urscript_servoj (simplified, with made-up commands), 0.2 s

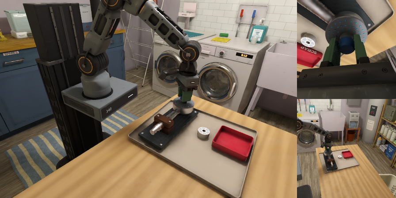R joints -11 23 103 0 54 -36, 501 85 107, 0 1 -100, -72 69 0, 31. Torso joints 427. Base. Camera 709 -529 468, -46 73 -52, 84 54 2
servoj([-0.1879, 0.4031, 1.8001, 0.0083, 0.9361, -0.6234])
rq_move(172)
set_torso([0.427])
set_base([0.000, 0.000, 0.0000])

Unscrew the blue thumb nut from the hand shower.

servoj([-0.1926, 0.4017, 1.8024, -0.0047, 0.9326, -1.0822])
rq_move(185)
set_base([0.000, 0.000, 0.0002])
